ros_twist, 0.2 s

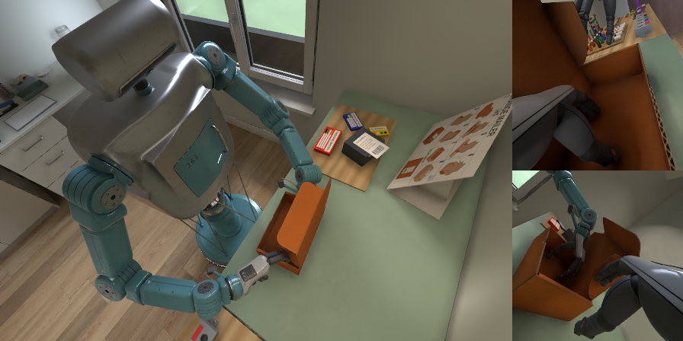R 440 -185 875, 40 33 -86, 41 77 49, 77, tips 15 0 124, 22 91 125, 4 93 126. L 449 -10 778, -17 -14 -97, -52 85 -4, 68, tips 18 -3 124, 21 -87 126, 5 -86 124. Base. Camera 546 -277 1638, -34 43 -84, 89 43 -15

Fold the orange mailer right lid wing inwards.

right_twist: {linear: {x: 0.046, y: 0.090, z: 0.000}, angular: {x: -0.33, y: -0.59, z: 0.11}}
right_gripper: {position: 0.078}
right_thumb: {thumb_x: 0.000, thumb_y: 0.000, thumb_z: 0.000}
right_index: {index_x: 0.001, index_y: 0.006, index_z: -0.001}
right_middle: {middle_x: 0.000, middle_y: 0.000, middle_z: 0.000}
left_twist: {linear: {x: 0.000, y: 0.000, z: 0.000}, angular: {x: 0.00, y: 0.00, z: 0.00}}
left_gripper: {position: 0.066}
left_thumb: {thumb_x: 0.000, thumb_y: 0.000, thumb_z: 0.000}
left_index: {index_x: 0.000, index_y: 0.000, index_z: 0.000}
left_middle: {middle_x: 0.000, middle_y: 0.000, middle_z: 0.000}
cmd_vel: {linear: {x: 0.000, y: 0.000}, angular: {z: 0.00}}
